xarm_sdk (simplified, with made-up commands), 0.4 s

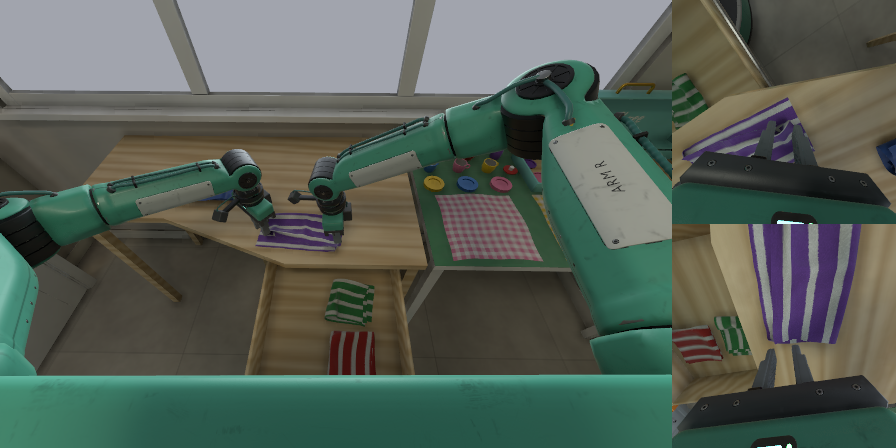R 560 -4 793, 1 -11 -99, 100 -1 1, 23. L 584 207 793, 0 0 -100, 68 73 -1, 25. Base. Head 0 52. Camera 131 2 1393, 61 0 -79, 0 -100 0
right.set_servo_cartesian([560.0, -4.4, 793.0, 179.3, 6.4, 89.6])
right.set_gripper_position(181)
left.set_servo_cartesian([583.5, 207.3, 792.8, -179.7, 0.1, 137.1])
left.set_gripper_position(192)
base.move(0.0, 0.0, 0.0)
head.move(-0.1, 52.0)

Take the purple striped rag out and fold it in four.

right.set_servo_cartesian([545.0, -24.2, 804.0, 179.4, 3.4, 89.6])
left.set_servo_cartesian([588.2, 209.6, 804.4, -179.8, -0.1, 148.4])
